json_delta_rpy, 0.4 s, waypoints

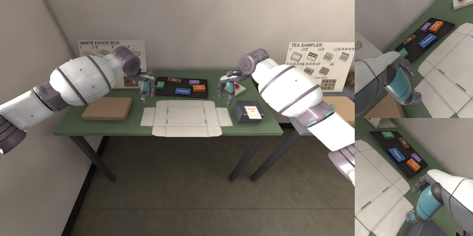R 845 -260 874, -18 -4 -98, 95 25 -18, 63, tips 21 16 153, 30 99 154, 6 100 154. L 844 160 880, -17 5 -98, -95 26 17, 57, tips 22 -20 153, 30 -97 155, 6 -99 154. Base. Head 0 47. Camera 219 1 1383, 68 0 -73, 0 -100 0

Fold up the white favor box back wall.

{"right": {"position": {"x": 0.2, "y": 0.3, "z": -2.4}, "rotation": {"roll": 0.0, "pitch": -0.2, "yaw": 0.0}, "thumb": {"thumb_x": 0.2, "thumb_y": 0.0, "thumb_z": 0.0}, "index": {"index_x": 0.0, "index_y": 0.8, "index_z": 0.3}, "middle": {"middle_x": 0.0, "middle_y": 0.1, "middle_z": -0.3}}, "left": {"position": {"x": 4.0, "y": 5.1, "z": -4.9}, "rotation": {"roll": 0.1, "pitch": -0.5, "yaw": 0.0}, "grip": 0.52, "thumb": {"thumb_x": 0.0, "thumb_y": 3.1, "thumb_z": 0.0}, "index": {"index_x": 0.0, "index_y": -2.2, "index_z": 0.0}, "middle": {"middle_x": 0.0, "middle_y": 0.1, "middle_z": 0.0}}, "base": {"forward": 0.1, "left": 0.0, "turn_left": 0.0}}
